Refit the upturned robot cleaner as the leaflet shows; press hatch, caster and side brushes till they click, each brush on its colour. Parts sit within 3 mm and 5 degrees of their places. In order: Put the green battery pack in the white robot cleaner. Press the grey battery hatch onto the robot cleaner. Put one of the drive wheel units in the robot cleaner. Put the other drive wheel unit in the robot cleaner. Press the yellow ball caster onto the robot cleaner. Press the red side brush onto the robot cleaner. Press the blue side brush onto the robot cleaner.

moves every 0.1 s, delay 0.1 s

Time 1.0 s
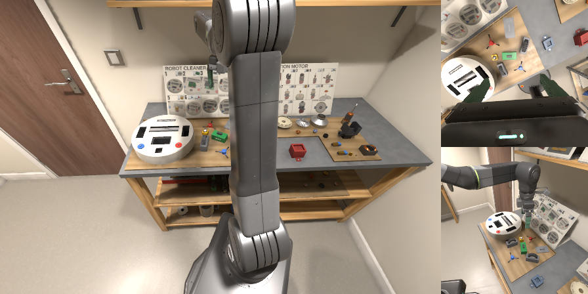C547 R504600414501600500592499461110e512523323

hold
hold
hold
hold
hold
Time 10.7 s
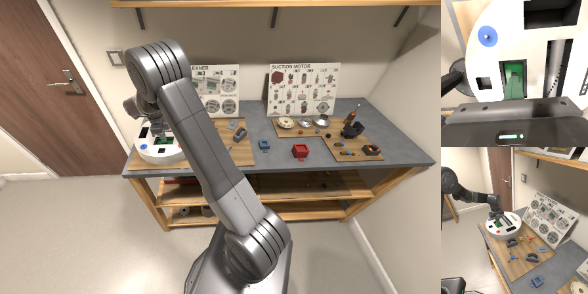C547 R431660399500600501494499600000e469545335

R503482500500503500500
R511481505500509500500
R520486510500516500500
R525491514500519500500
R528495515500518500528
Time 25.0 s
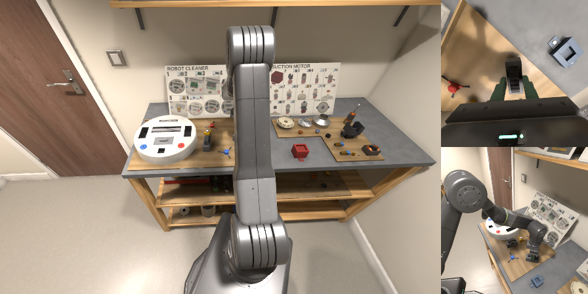C547 R526664420500600500575500434035e515543352

hold
hold
hold
hold
R500494499
R499485499501498500500
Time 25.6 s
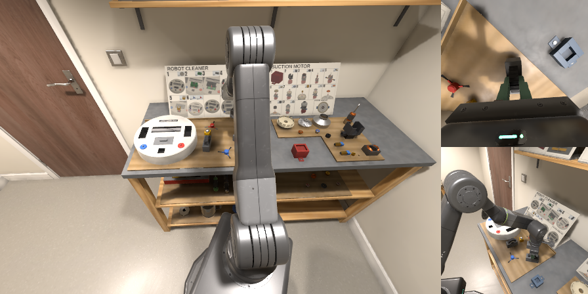C547 R526664420500600500576500435018e515543352

R492476498501494500500
R479468497500491500500
R467467497500489500500
R458472496500487500500
R452479496500486500500
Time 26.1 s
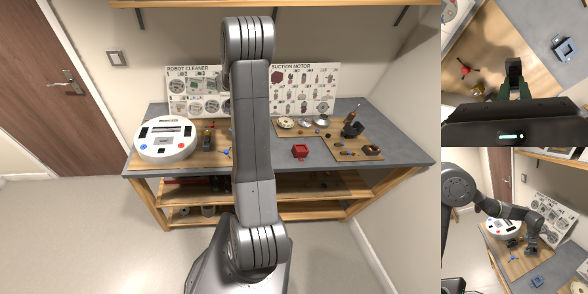C547 R514650420500600501585500447018e509536344

R450483496500485500500
R450487496500485501500
R449489496500485501500
R448492495500485500500
R448494495500485500500
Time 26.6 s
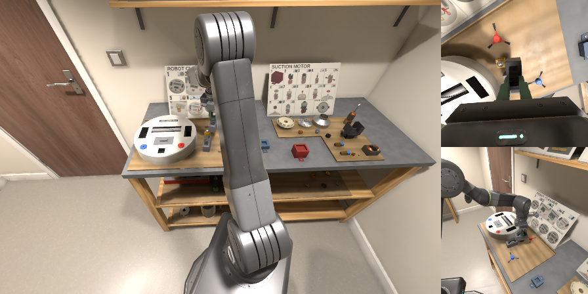C547 R489643418500600500596500471018e500535340

R449498496500486501500
R451502496500487501500
R459505496500488500500
R472509497500488500500
R485508498500491501500
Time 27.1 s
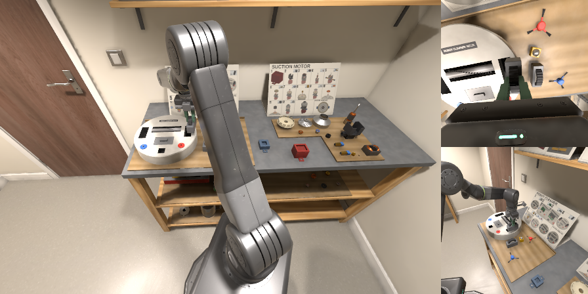C547 R462643417500600500600500497018e487539339

hold
R500499499
hold
hold
R501501499
R501504498
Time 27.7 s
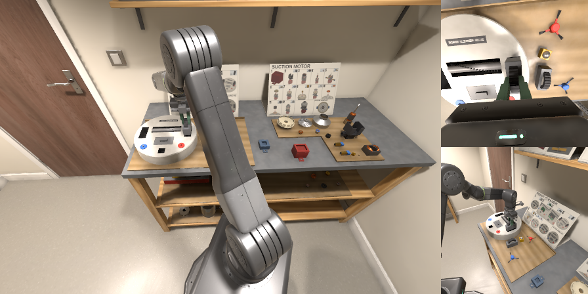C547 R458645417500600500600500505018e485541340

R501505498
R500506499
R500510499
R501514499
R501516499
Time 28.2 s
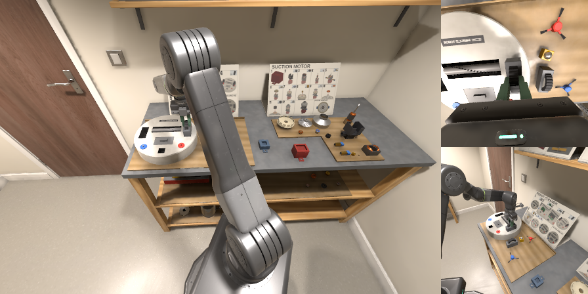C547 R458650416500600500600500505018e484543342

R501514499
R500510499
R500506499
R500504499
R500502499
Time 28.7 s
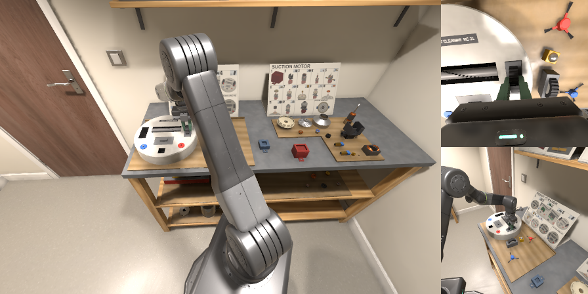C547 R458657416500600500600500505018e482545344

hold
hold
R501500499501500500513
hold
hold
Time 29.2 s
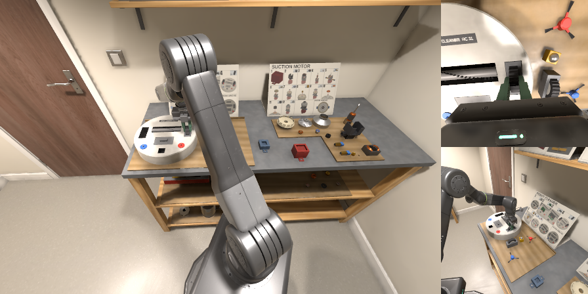C547 R458658416500600500600500505018e482545345

hold
hold
R500498498500500500500
R500493498
R501483499
